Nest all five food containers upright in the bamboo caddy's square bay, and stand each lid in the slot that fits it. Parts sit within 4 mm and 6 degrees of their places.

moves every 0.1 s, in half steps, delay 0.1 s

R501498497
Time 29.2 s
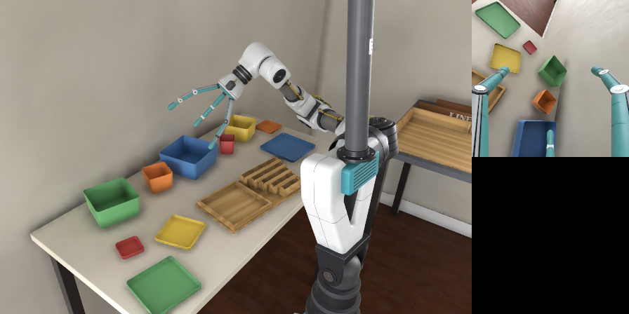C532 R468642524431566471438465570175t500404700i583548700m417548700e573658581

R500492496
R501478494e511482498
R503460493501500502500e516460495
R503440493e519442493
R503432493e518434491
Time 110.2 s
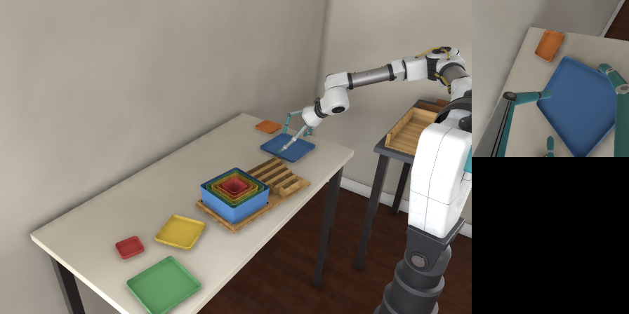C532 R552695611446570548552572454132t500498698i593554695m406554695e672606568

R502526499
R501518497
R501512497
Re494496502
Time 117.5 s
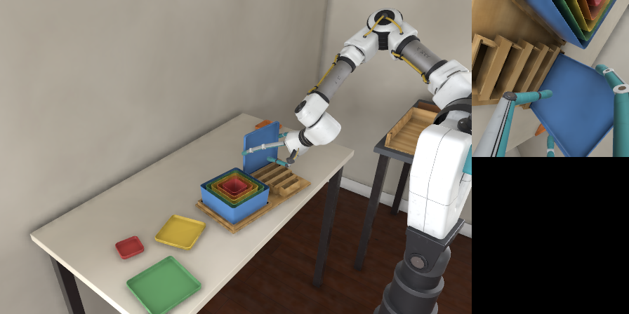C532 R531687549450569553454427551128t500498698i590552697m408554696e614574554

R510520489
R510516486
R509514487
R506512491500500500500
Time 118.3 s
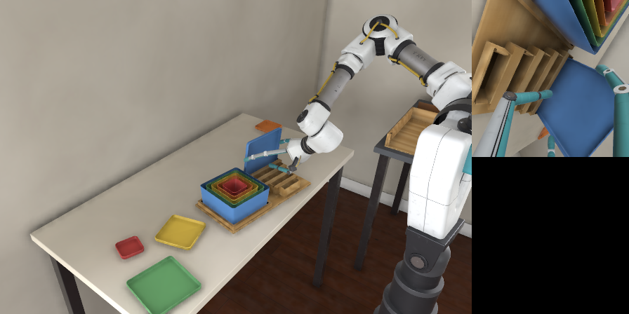C532 R532692547449569552454427551129t500498698i590553697m408555695e612579555

R492500505
R491498508
R492498505
hold
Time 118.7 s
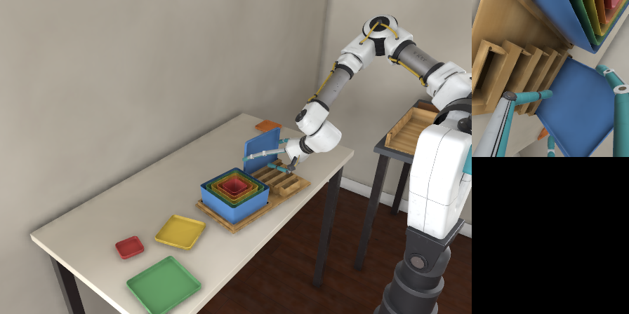C532 R531693548449569552454427551129t500498698i589553697m408555696e612579555

hold
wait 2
Ri512507494m490505495
Ri518510489m485509491
Ri519511488m482510488
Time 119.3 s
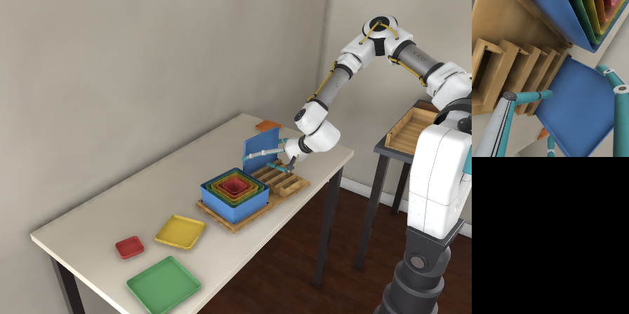C532 R531693548450569552454427551134t500498698i594556695m405557694e611579555

Ri509504494m493503495
Ri497497503m504497503
Ri493495505m507494505
Ri493496504m506495504
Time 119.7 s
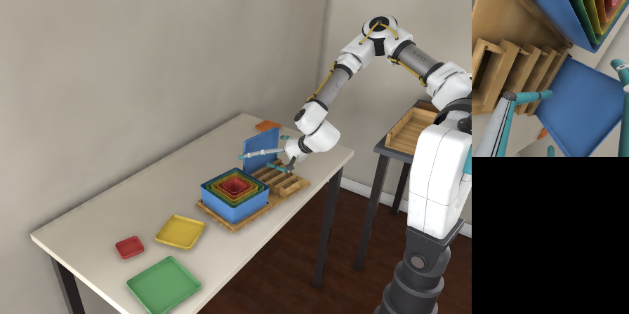C532 R531693548450569553454427551150t500498698i605561688m396561688e611579555

R501498497
Ri499499501
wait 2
R512490485
R521478473
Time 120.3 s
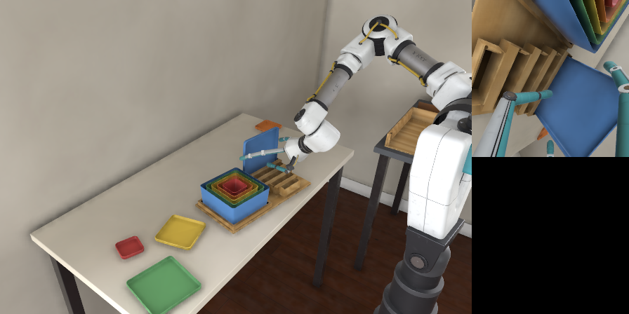C532 R531693548450569553454427551142t500498698i600558691m400558691e611579555

R517458456496504500500
R500442441488508500500e500460486
R473436420479514501500e486460478
R450442402472518501500
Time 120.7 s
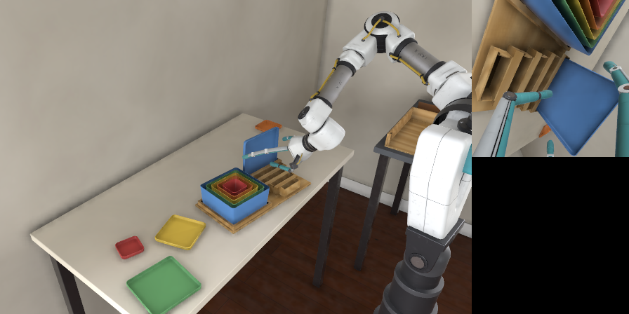C532 R533688543450570552455428553142t500498698i600558691m400558691e612576554

R436454387467522500500
R427462380462524500500
R426470379461526501500
R425474382458526501500
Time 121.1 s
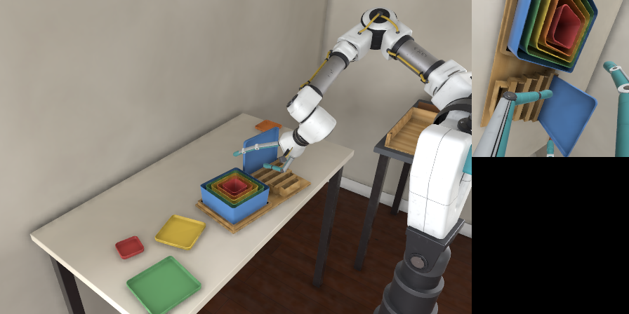C532 R525680527456578545462438569142t500498698i600558691m400558691e605573549

R427478385456526502500e450526473
R429480391456526502500
R429484396457526503500
R432484399457526503500
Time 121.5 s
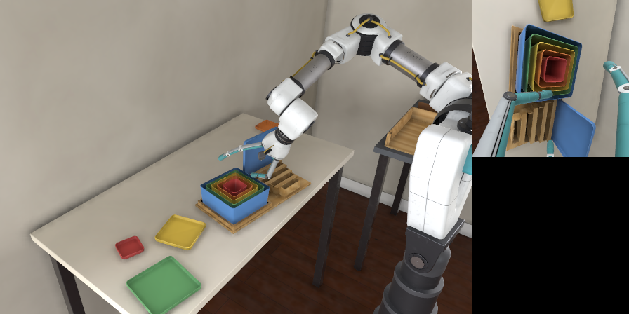C532 R512677506462587530475459588142t500498698i600558691m400558691e594578542

R434488402457528503500
R434488407457528503500
R436490410457528503500
R435492411456528502500
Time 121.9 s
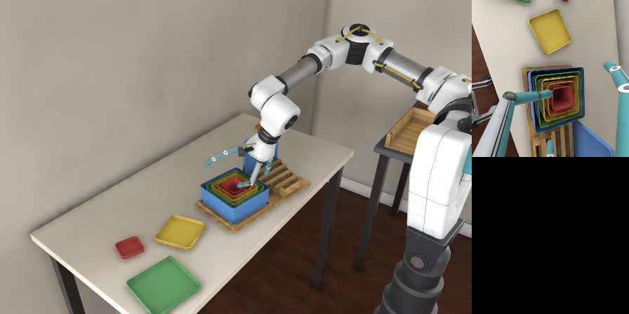C532 R503676492464592517488477597142t500498698i600558691m400558691e589583539

R437492415456526502500
R438494416457526503500
R439496418459528502500
R439498418457528503500
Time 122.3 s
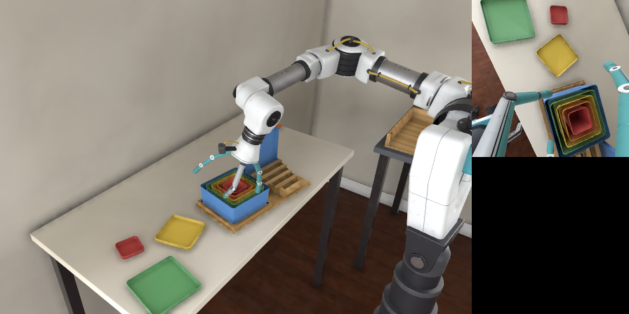C532 R493675477465594501503501600142t500498698i600558691m400558691e583591535

R437500419457528503500
R438502421457528503500
R438504421457528503500
R438506421457528503500
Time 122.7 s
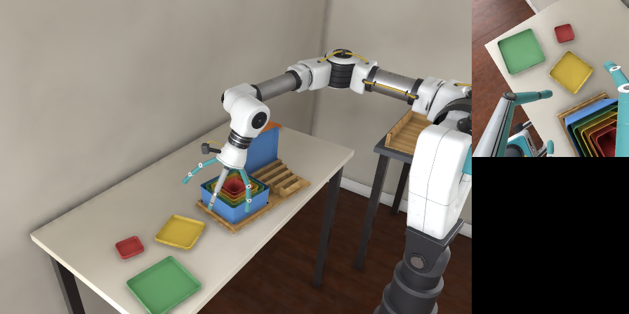C532 R483675464463592485518523595142t500498698i600558691m400558691e578599531

R439510418459528502500
R439514418459528502500
R437518415457528503500
R436522413457528503500
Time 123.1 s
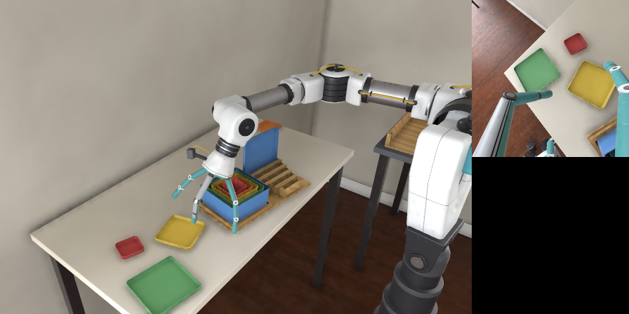C532 R471676448458585468534547582142t500498698i600558691m400558691e573611523

R433528412457528503500
R432536408457526503500
R437546412462526503500
R444552419466522502500
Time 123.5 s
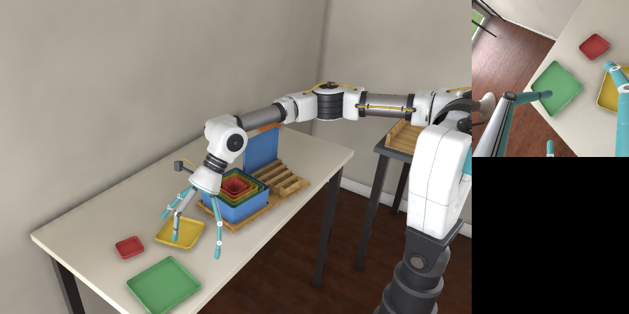C532 R462680436453577457543562565142t500498698i600558691m400558691e570620517

R459554438473520503500
R471552457479514501500
R485542476487510501500
R493532488
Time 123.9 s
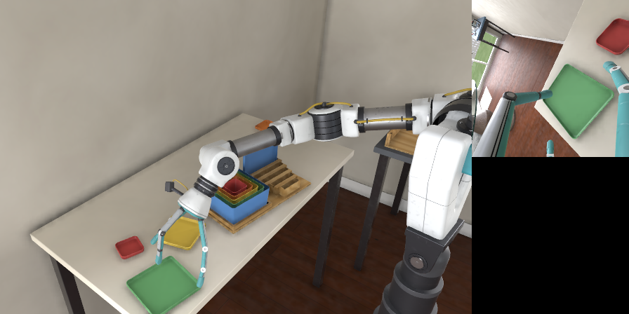C532 R453689424447569450550572548142t500498698i600558691m400558691e568633506

hold
R501508497
hold
hold
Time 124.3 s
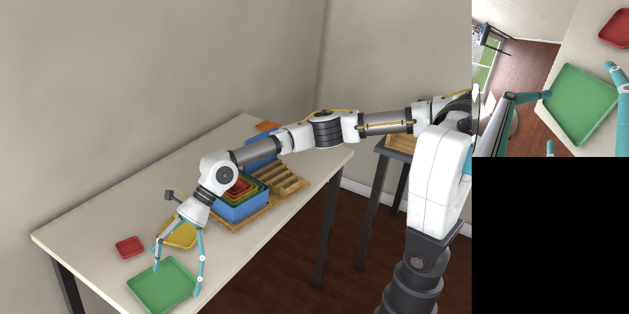C532 R452692423446568450550574546142t500498698i600558691m400558691e568635505

hold
hold
hold
R503498501
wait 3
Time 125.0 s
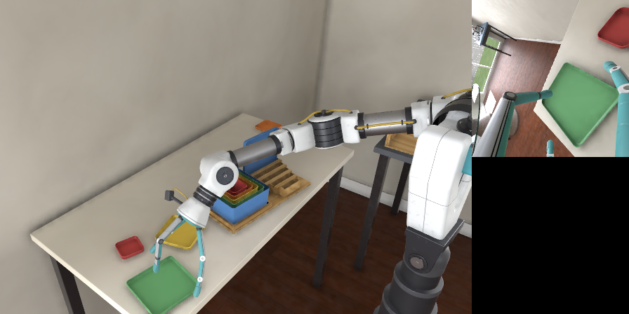C532 R452692423446568450550574546142t500498698i600558691m400558691e568635505

hold
Ri486492507m514492508
Ri485491507m517490508
Ri487492506m515491507
Ri493496502
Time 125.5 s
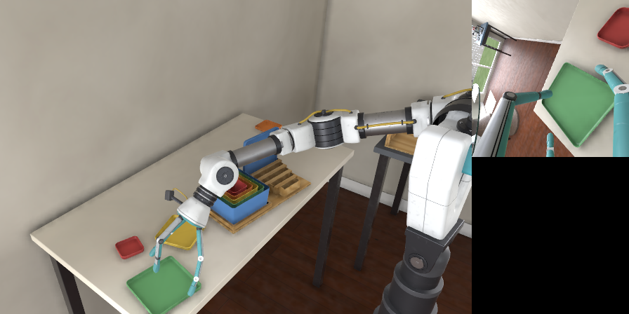C532 R452692423446568450550574546121t500498698i587550698m414549698e568635505

Ri496498501
hold
Rm501500500
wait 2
R503504501
R503512501499500503500
R504522502
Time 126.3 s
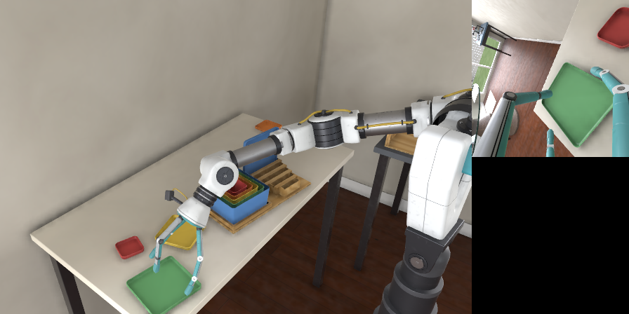C532 R452693424446567450550574546114t500498698i582547699m419547700e568635505

R503528501
R503528501
R503526498
R503520498
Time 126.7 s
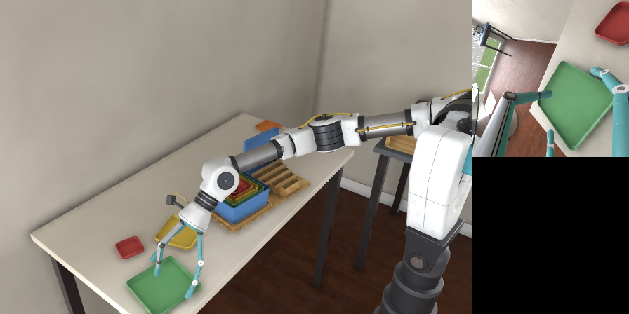C532 R453697424445567449549574545114t500498698i582547699m419547700e569638505

R502514499
hold
hold
hold
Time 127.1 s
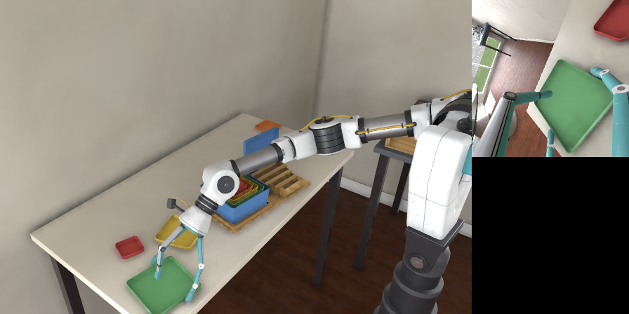C532 R453699424445567450549574545114t500498698i582547699m419547700e570640504

hold
Ri495497500m504498500
hold
Ri495497500m504497500
Ri494497501m505497500
Ri492496501m506497500
Ri490496502m508497501
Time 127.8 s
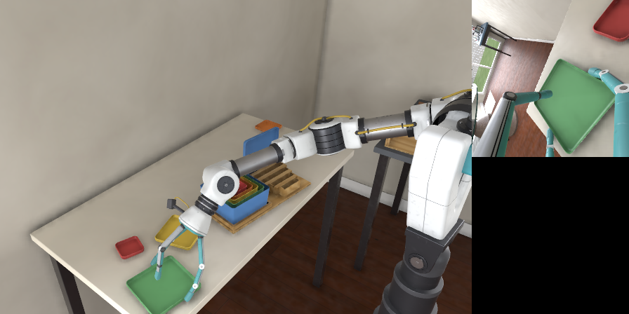C532 R453699424445567450549574545108t500498698i578544699m421544699e570640504

Ri489497503m511497502
Ri488499503m514497503
Ri487500504m517498504
hold
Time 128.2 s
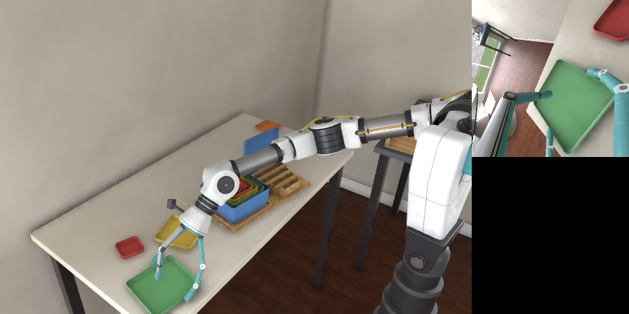C532 R453699424445567450549574545107t500498698i577543699m422543698e570640504

hold
hold
R502486499
R502474499
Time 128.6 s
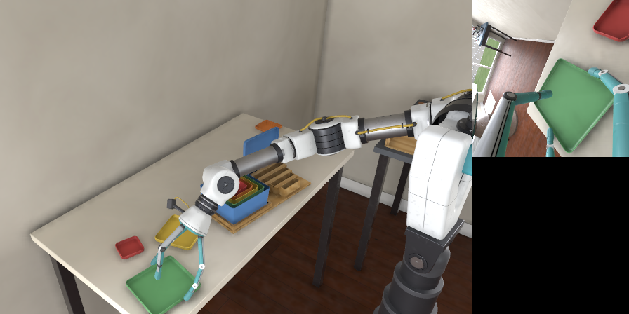C532 R453699424445567450549574545107t500498698i579545699m423544699e570640504

R502454499
R502442499
R502442499
R503452498
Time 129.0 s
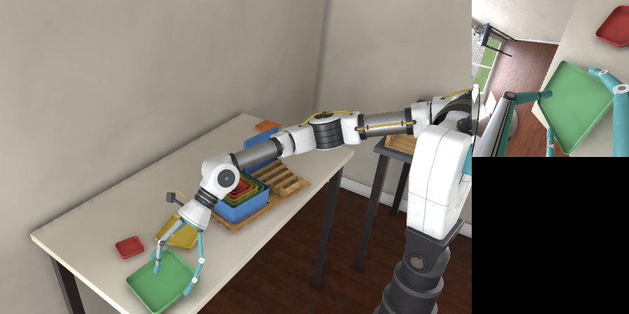C532 R453693424445567450549574545107t500498698i579545699m423544699e569636506

R502468499
hold
hold
hold
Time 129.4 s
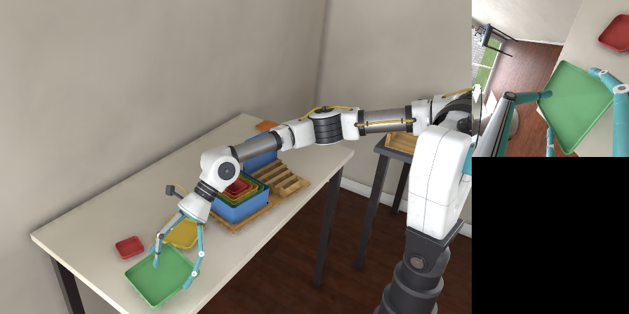C532 R453688424445567450549574545107t500498698i579545699m424544699e568633507

hold
R507482503504498500500
R513464513509494499500
R527446532516490499500e504444540
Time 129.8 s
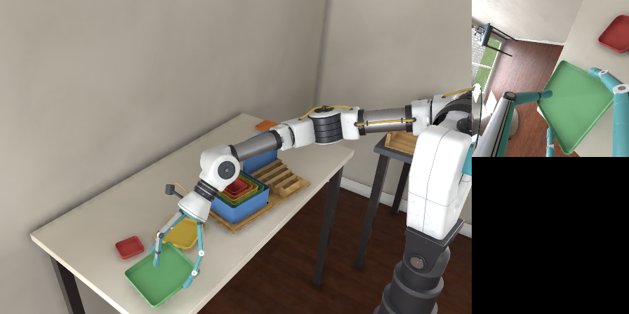C532 R453686424446568450549574547107t500498698i579545699m424544699e568631508

R543436553523484499500e510430557
R558430572531478500500
R568430585537474498500
R572434587541470498500
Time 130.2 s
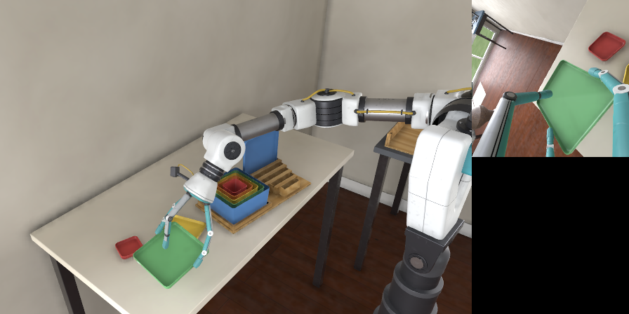C532 R459678433450573454544567559107t500498698i579545699m424544699e569622515

R572438585543470497500
R570444581543470497500
R569450579543470497500
R568454578543470497500
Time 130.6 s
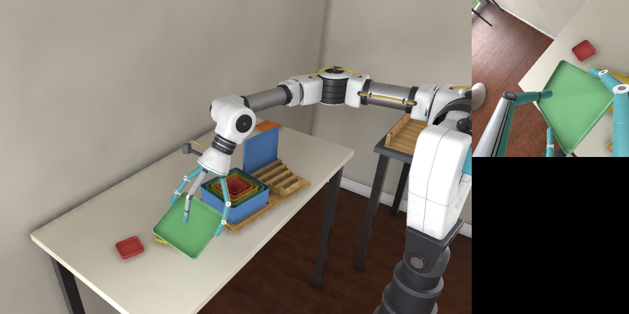C532 R472668449457584467532549581107t500498698i579545699m423544699e575606527

R567458576544470498500
R566462574546470497500
R565464573546470497500
R563466574545470496500
